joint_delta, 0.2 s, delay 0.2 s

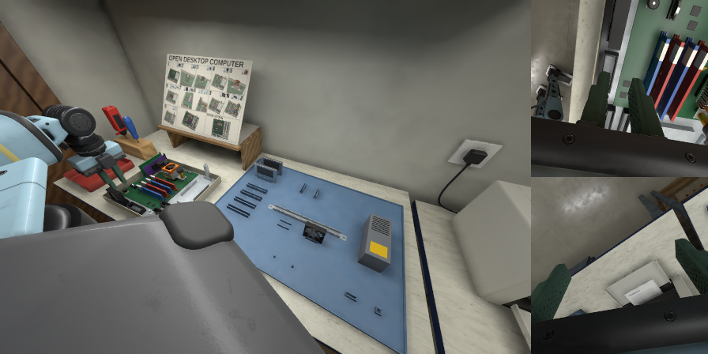R joints 27 116 39 114 -49 108 -140, 331 -374 400, 0 0 -100, 0 100 0, 110. L joints 123 136 -91 104 88 -92 -98, 96 693 118, 0 1 -100, 92 40 1, 21. Torso joints 379. Base. Head 49 41. Camera 180 63 509, 49 56 -66, 75 -66 0

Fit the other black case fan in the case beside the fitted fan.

R499499500501500499500500 L503470496665509492688511 B500500500 E499500
